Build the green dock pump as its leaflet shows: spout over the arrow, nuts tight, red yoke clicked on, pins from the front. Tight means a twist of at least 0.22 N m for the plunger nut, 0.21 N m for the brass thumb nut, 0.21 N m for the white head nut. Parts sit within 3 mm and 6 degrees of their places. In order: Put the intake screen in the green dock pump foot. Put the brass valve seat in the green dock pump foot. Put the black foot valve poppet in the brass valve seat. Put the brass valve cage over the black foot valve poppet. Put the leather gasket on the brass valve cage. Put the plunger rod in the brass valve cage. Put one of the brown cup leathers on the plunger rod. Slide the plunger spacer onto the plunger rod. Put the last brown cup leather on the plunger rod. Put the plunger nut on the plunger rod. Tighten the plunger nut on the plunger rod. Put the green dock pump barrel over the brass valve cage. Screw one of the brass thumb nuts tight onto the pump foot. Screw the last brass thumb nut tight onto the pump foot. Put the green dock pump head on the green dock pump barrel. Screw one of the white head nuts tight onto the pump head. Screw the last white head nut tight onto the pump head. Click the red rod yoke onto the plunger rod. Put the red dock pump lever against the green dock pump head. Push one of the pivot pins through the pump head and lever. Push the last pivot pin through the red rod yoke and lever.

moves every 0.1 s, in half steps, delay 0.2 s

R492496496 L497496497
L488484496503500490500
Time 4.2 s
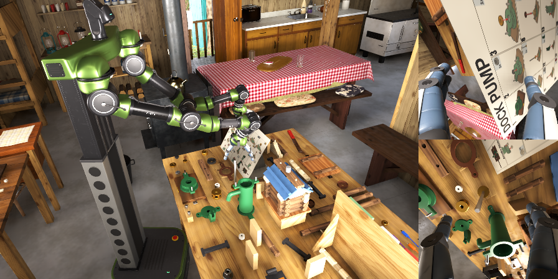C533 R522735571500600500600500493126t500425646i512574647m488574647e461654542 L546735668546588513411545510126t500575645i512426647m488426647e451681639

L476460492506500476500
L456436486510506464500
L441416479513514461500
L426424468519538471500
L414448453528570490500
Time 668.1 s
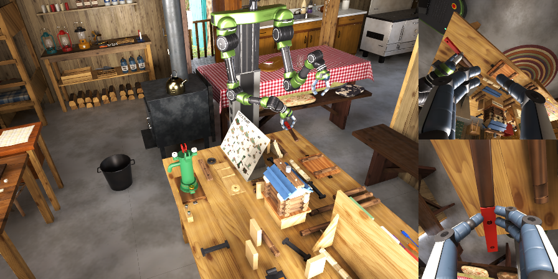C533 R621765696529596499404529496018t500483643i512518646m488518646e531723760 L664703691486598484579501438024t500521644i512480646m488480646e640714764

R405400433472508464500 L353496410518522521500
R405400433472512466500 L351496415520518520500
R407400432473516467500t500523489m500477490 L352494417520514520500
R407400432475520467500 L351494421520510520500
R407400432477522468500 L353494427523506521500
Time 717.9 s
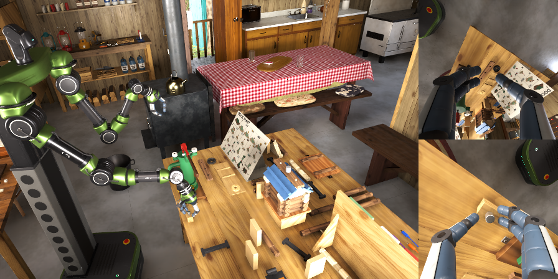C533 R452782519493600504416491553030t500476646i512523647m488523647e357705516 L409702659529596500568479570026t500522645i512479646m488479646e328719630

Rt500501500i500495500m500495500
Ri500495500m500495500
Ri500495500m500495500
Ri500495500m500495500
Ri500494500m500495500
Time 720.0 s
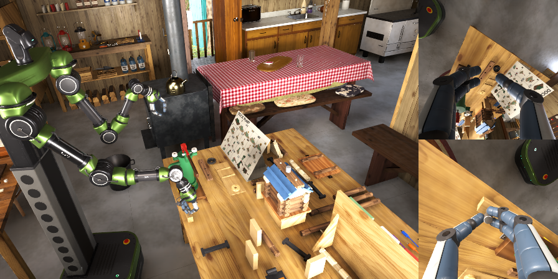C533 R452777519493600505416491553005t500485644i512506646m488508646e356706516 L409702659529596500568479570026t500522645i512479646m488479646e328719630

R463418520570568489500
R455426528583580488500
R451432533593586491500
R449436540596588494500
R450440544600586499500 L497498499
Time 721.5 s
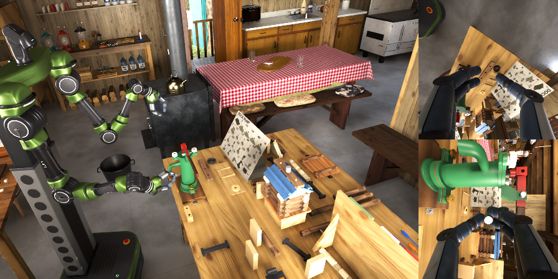C533 R434737542572512568509401508005t500486644i512506646m488508646e309724510 L409702659529596500568479570026t500522645i512479646m488479646e329719630

R474458563617542544500
R475456571616534547500
R475454582614526547500
R473454589605514546500
R472454591595506543500
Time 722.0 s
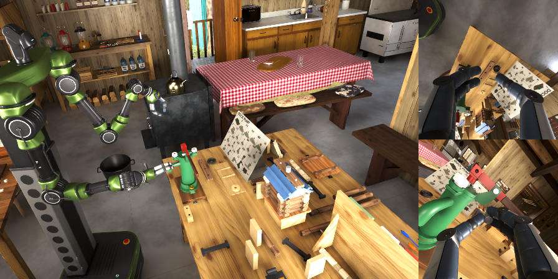C533 R430728553591492540523430433005t500486644i512506646m488508646e297724510 L409702659529596500568479570026t500522645i512479646m488479646e329719630

R474458584580502536500
R478464572564500529500
R484474549541498519500
hold
hold
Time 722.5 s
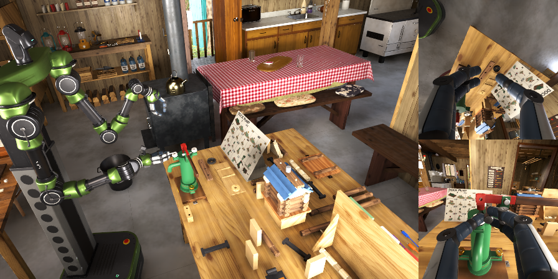C533 R425720569596498529529489405004t500486644i512506646m488508646e295724508 L409702659529596500568479570026t500522645i512479646m488479646e329719630

hold
Rm500490496
hold
hold
hold
hold
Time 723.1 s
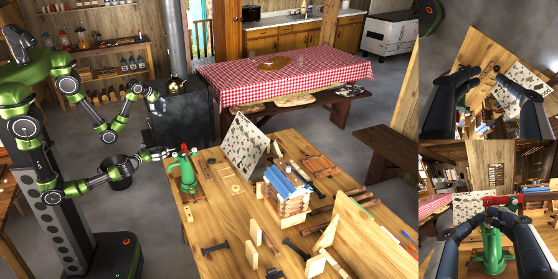C533 R424718572595500530530500405004t500486644i512506646m488508646e296724508 L409702659529596500568479570026t500522645i512479646m488479646e329719630

hold
R515496505501504502500
R529494510500508504500
R539494513500510504500
R535496513
R522498507
hold
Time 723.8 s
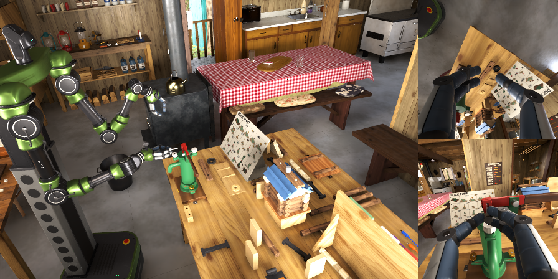C533 R429718574596501527527500404004t500486644i512506646m488508646e299724510 L409702659529596500568479570026t500522645i512479646m488479646e329719630

hold
hold
hold
hold
hold
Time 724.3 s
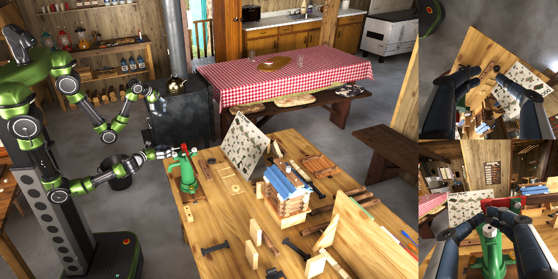C533 R431718575597502526526500403004t500486644i512506646m488508646e302724511 L409702659529596500568479570026t500522645i512479646m488479646e329719630

Ri500494498m500490495
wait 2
R500498500t500507497i500495498m500492496
R504498500500498500500t500505498i500497499m500493497
R508498504
R512498504
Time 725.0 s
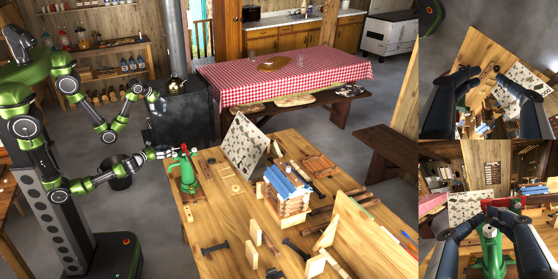C533 R431718575597502526526500403004t500485644i512506646m488508646e302724511 L409702659529596500568479570026t500522645i512479646m488479646e329719630

R512500504
R512500504
R511498502
R511498502
R511498502
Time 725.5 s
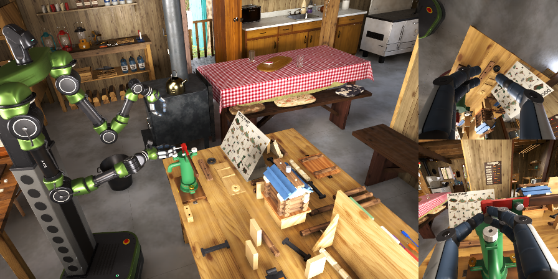C533 R433718576596502527527500404005t500485644i512506646m488508646e304724512 L409702659529596500568479570026t500522645i512479646m488479646e329719630

R512498504
R512498504
R512498504
R511498502
R511498502
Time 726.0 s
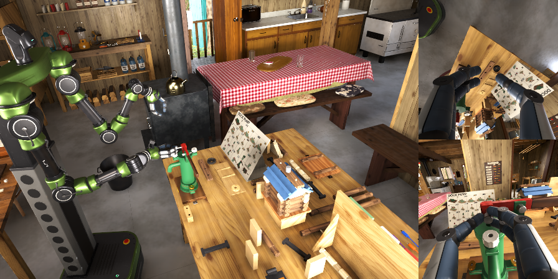C533 R436718576596502527527500404005t500485644i512506646m488508646e307724513 L409702659529596500568479570026t500522645i512479646m488479646e329719630

R511498502
R512500504
R512500504
R512498504
hold
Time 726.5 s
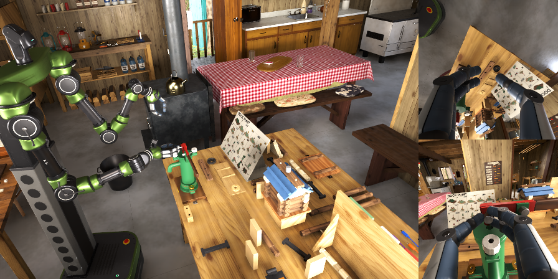C533 R439718577596502527527500404005t500485644i512506646m488508646e309724514 L409702659529596500568479570026t500522645i512479646m488479646e329719630

R504498500
hold
hold
hold
Rt500503499i500498499m500496498
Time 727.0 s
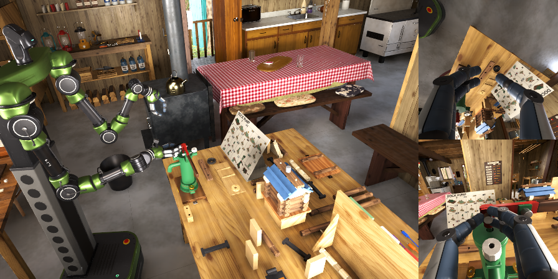C533 R441718578596502527527500404005t500485644i512506646m488508646e311723514 L409702659529596500568479570026t500522645i512479646m488479646e329719630

Rt500501500i500499500m500499500
Rt500498500i500502500m500502500
Rt500497500i500503500m500503500
Rt500496500i500505500m500504500
Rt500492500i500513500m500512500
Ri500514500m500513500
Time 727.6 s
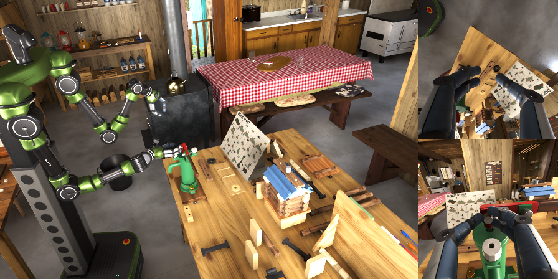C533 R441718578596502527527500404009t500483644i512508646m488510646e311723514 L409702659529596500568479570026t500522645i512479646m488479646e329719630

Rt500497501m500509501
hold
Rt500500501
hold
hold
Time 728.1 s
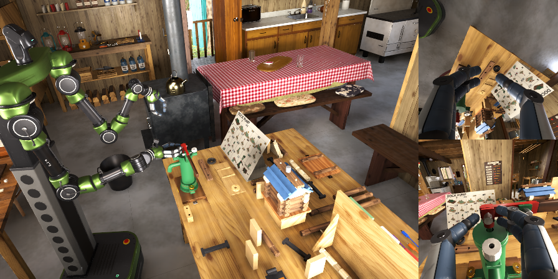C533 R441718578596502527527500404029t500476645i512522646m488522647e311723514 L409702659529596500568479570026t500522645i512479646m488479646e329719630

R481498494
R467498487
R466498477
R475498467
R490500463
R504500464
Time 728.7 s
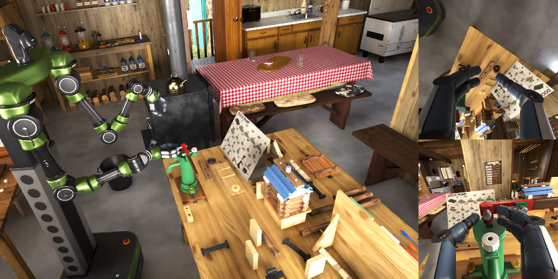C533 R437718576596502527527500404030t500476646i512523646m488523647e308724513 L409702659529596500568479570026t500522645i512479646m488479646e329719630

R511500479
R515500490
R515498499
R511498502
R511498502
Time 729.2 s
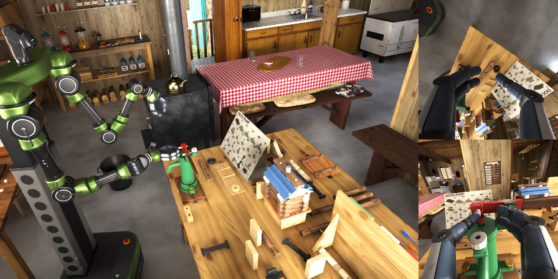C533 R438718571596502527527500404030t500476646i512523646m488523647e307724512 L409702659529596500568479570026t500522645i512479646m488479646e329719630

R509498501
hold
R506500500
hold
hold
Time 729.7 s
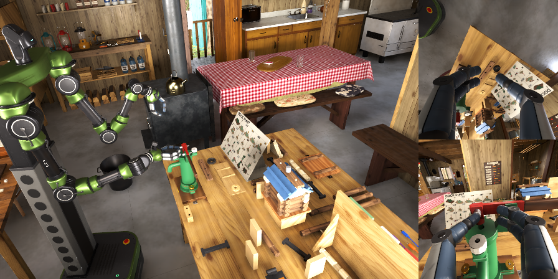C533 R440718572596502527527500404029t500477645i512523646m488523647e309724513 L409702659529596500568479570026t500522645i512479646m488479646e329719630

Rt500498501
hold
R501500497
R480500492
R454500485t500498501
R430498479
R417496473495500498500
R423496471475490486500t500501500
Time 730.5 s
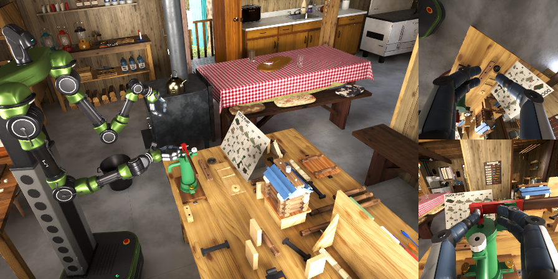C533 R438718571596502527527500404030t500475646i512523646m488523647e307724512 L410703659529596500568479570026t500522645i512479646m488479646e329719630

R437496468452478475500
R454496462426466461500
R464498456409458455500
R471500445398456450500
R475500433396456449500
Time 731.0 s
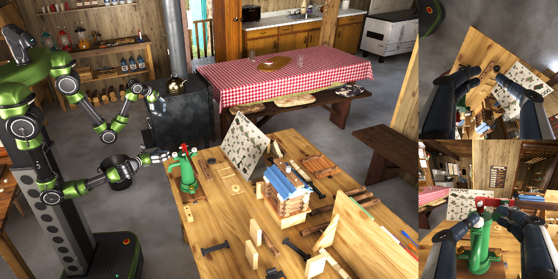C533 R425717566594498535534478408030t500476646i512523646m488523647e295724509 L409702659529596500568479570026t500522645i512479646m488479646e329719630

R478498418393456448500
R482494406393456448500
R485492397391454449500
R487488385390454451500
R488484376389454454500
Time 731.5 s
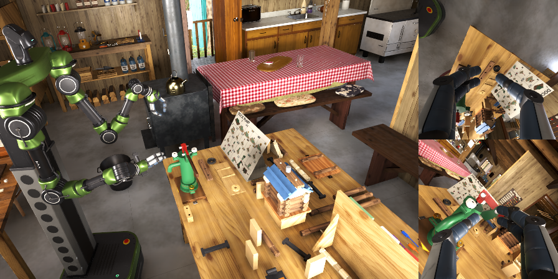C533 R420717554578501562535416458030t500476646i512523646m488523647e299724510 L409702659529596500568479570026t500522645i512479646m488479646e329719630

R489480367390452456500
R487474362389450460500
R486470358389448465500
R482466355388446469500
R480464356388444474500
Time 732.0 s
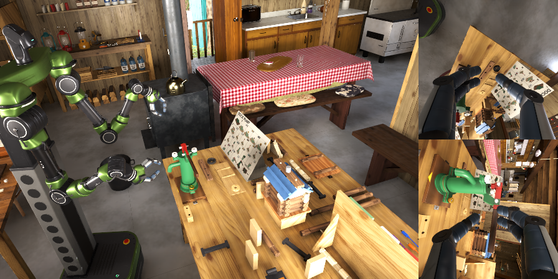C533 R417715531561530574506406533030t500476646i512523646m488523647e310724508 L409702659529596500568479570026t500522645i512479646m488479646e329719630

R479464356387442478500
R479462358387440484500
R481460362388440491500
R483460370390442496500
R486460382397446500500
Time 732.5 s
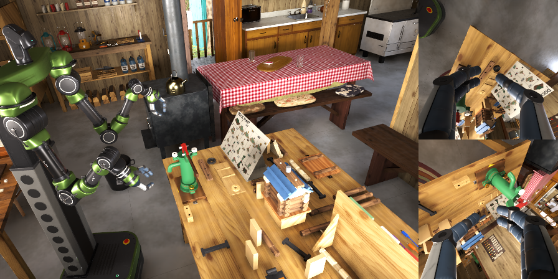C533 R414710503544570556468453583030t500476646i512523646m488523647e322721504 L409702659529596500568479570026t500522645i512479646m488479646e329719630

R489462397407452503500
R495466417422460503500
R495472436437468504500
R497480458458480503500
hold
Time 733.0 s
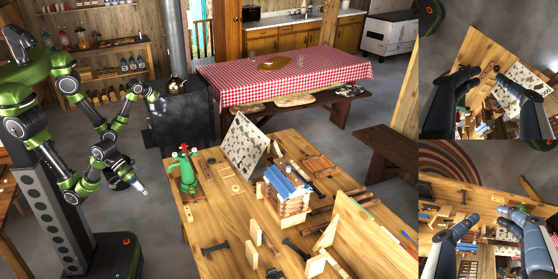C533 R411704480531594515438509578030t500476646i512523646m488523647e329719501 L409702658529596500568479570026t500522645i512479646m488479646e329719630

hold
hold
hold
hold
hold
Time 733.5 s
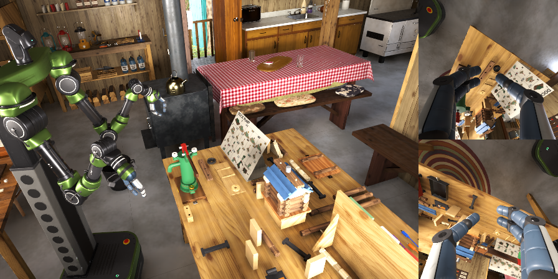C533 R411702474529596500431521569030t500476646i512523646m488523647e330719501 L409702659529596500568479570026t500522645i512479646m488479646e329719630

hold
hold
hold
hold
hold
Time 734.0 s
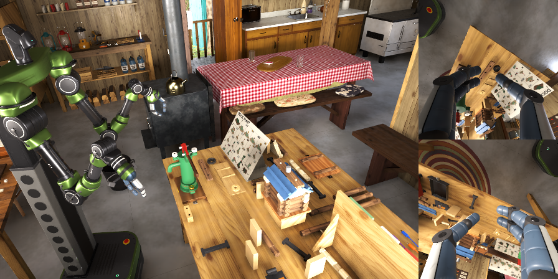C533 R411702474530596500431521569030t500476646i512523646m488523647e330719501 L409702659529596500568479570026t500522645i512479646m488479646e329719630

hold
hold
hold
hold
hold
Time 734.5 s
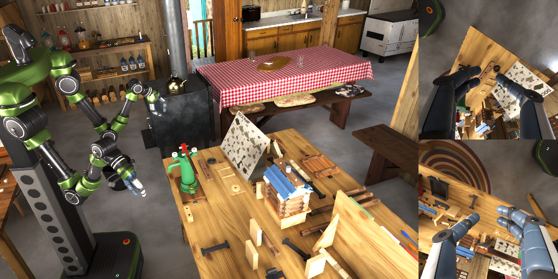C533 R411702474530596500431521569030t500476646i512523646m488523647e330719501 L409702659529596500568479570026t500522645i512479646m488479646e329719630

done
